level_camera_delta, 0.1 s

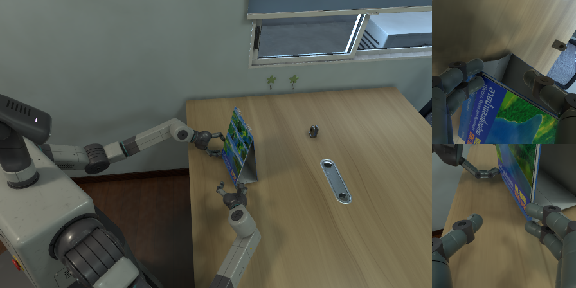R 59 975 669, -12 39 91, 97 23 3, 49, tips 0 -34 145, 12 32 146, -12 32 146. L 26 1002 913, 79 59 16, 49 -77 41, 46, tips 0 32 145, 12 -31 147, -12 -31 147. Camera 1059, 0 73 68, 100 0 0

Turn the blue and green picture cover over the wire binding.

R500500500500500500501t500500500i500501500m500500500 L498499500499501501499t500501500i500500500m500504499
